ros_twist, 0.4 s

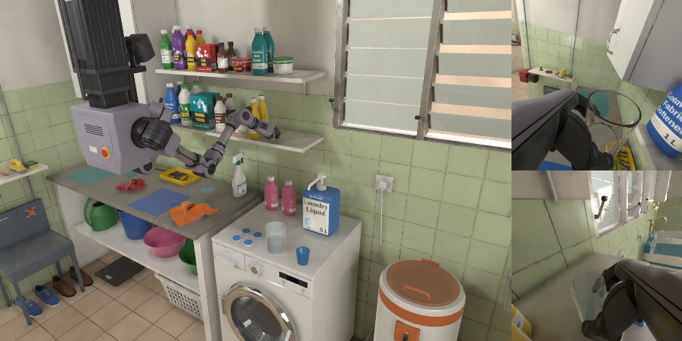R 711 -309 1328, 64 23 -73, 33 -94 0, 47, tips 15 14 124, 23 76 125, 5 76 125, -12 40 58, -27 38 54. L 531 383 1360, 71 25 -66, 34 -94 1, 64, tips 15 -9 124, 24 -90 126, 5 -86 125, -12 -43 56, -28 -40 51. Base. Camera -873 -1363 1922, 74 55 -39, 58 -82 -5

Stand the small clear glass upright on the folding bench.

right_twist: {linear: {x: -0.031, y: 0.000, z: 0.052}, angular: {x: 0.00, y: 0.00, z: 0.00}}
right_gripper: {position: 0.032}
right_thumb: {thumb_x: 0.000, thumb_y: 0.000, thumb_z: 0.000}
right_index: {index_x: 0.000, index_y: 0.000, index_z: 0.000}
right_middle: {middle_x: 0.000, middle_y: 0.000, middle_z: 0.000}
right_ring: {ring_x: 0.000, ring_y: 0.000, ring_z: 0.000}
right_little: {little_x: 0.000, little_y: 0.002, little_z: -0.004}
left_twist: {linear: {x: 0.024, y: -0.003, z: -0.100}, angular: {x: 0.00, y: -0.02, z: -0.57}}
left_gripper: {position: 0.049}
left_thumb: {thumb_x: 0.000, thumb_y: 0.000, thumb_z: 0.000}
left_index: {index_x: 0.000, index_y: 0.002, index_z: -0.001}
left_middle: {middle_x: 0.000, middle_y: 0.000, middle_z: 0.000}
left_ring: {ring_x: 0.000, ring_y: 0.000, ring_z: 0.000}
left_little: {little_x: 0.000, little_y: 0.000, little_z: 0.000}
cmd_vel: {linear: {x: 0.000, y: 0.000}, angular: {z: 0.000}}
